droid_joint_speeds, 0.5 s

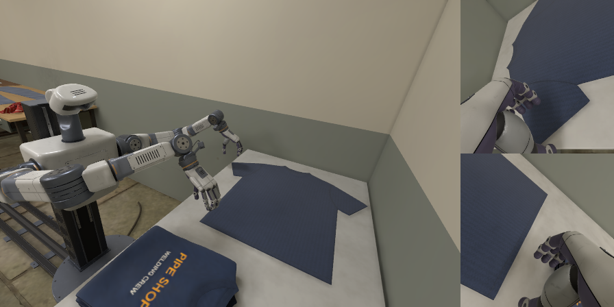R joints 107 -5 -87 64 -109 85 -113, 621 128 129, 0 0 -100, 100 3 0, 64, tips 15 8 124, 21 86 125, 4 87 125, -12 86 122, -27 86 110. L joints 13 80 21 96 67 -91 23, 467 594 106, 0 -1 -100, -91 -41 0, 65, tips 15 -8 124, 21 -87 125, 4 -88 125, -12 -86 122, -27 -86 110. Torso joints 466. Base. Camera 972 -380 615, -42 80 -42, 86 50 8

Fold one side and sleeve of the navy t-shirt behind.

[-0.15, -0.13, -0.11, -0.09, -0.10, -0.13, 0.10, 0.48, 0.000, 0.009, 0.000, 0.000, -0.008, 0.000, 0.000, -0.011, 0.000, 0.000, -0.009, 0.000, 0.000, -0.016, 0.001, -0.05, 0.03, -0.20, -0.19, -0.10, 0.24, 0.13, 0.54, 0.000, -0.033, -0.004, 0.000, 0.020, -0.002, 0.000, 0.013, -0.002, 0.000, 0.009, 0.000, 0.000, 0.016, 0.000, 0.000, 0.000, 0.000, 0.000]
